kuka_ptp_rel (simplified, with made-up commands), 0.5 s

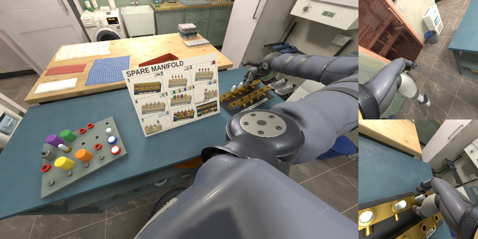R joints 70 117 -93 86 77 -38 40, 246 -788 67, 0 0 -100, 52 -85 1, 30, tips 12 23 124, 24 66 125, 6 70 126, -10 41 57, -22 40 52. L joints 58 134 -55 123 96 -54 30, 297 558 239, 0 0 -100, -88 -48 0, 96, tips 15 12 123, 21 -106 124, 4 -106 125, -12 -107 122, -28 -104 102. Torso joints 677. Base. Head -45 52. Camera 103 -53 521, 43 -43 -79, -71 -70 0

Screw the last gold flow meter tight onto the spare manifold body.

R: PTP_REL {A1 0.26, A2 0.03, A3 -0.11, A4 -0.25, A5 1.33, A6 0.51, A7 -2.50}
R: GRIP(38.8)
R: SET_thumb({thumb_x 1.8, thumb_y -0.5, thumb_z 0.5})
R: SET_index({index_x -0.6, index_y 4.6, index_z 0.5})
R: SET_middle({middle_x -0.2, middle_y 1.4, middle_z -0.5})
R: SET_ring({ring_x 0.1, ring_y 0.4, ring_z 5.8})
R: SET_little({little_x 0.2, little_y -0.1, little_z 3.0})
L: PTP_REL {A1 0.09, A2 0.07, A3 -0.13, A4 -0.06, A5 0.08, A6 0.03, A7 -0.20}
